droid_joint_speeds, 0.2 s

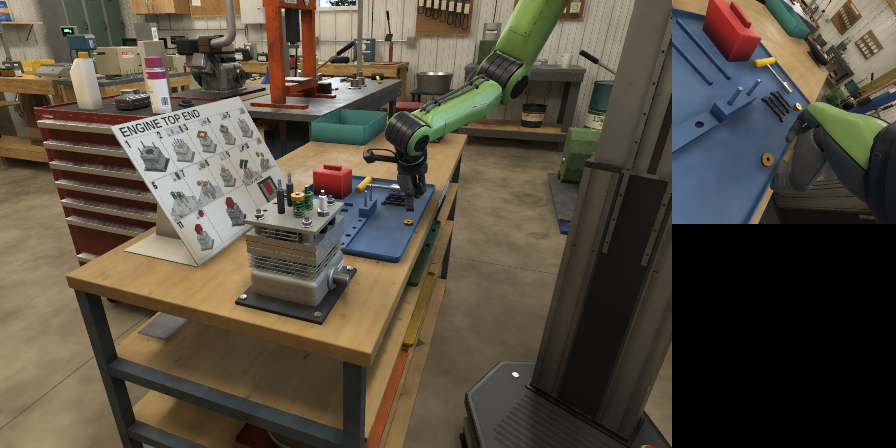R joints 1 19 76 -111 132, 284 -366 867, -11 13 -99, -79 -62 0, 19, tips 17 23 106, 17 70 107, 6 44 74, -10 40 66. Torso joints 923. Base. Camera 1016 198 1240, -60 -68 -42, -75 67 -1

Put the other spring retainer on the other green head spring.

[0.31, -0.07, -0.70, 0.10, 0.26, 0.80, 0.000, 0.000, 0.000, 0.000, 0.000, 0.000, 0.000, 0.000, 0.000, 0.000, 0.000, 0.000, 0.000, 0.000, 0.000, 0.00]
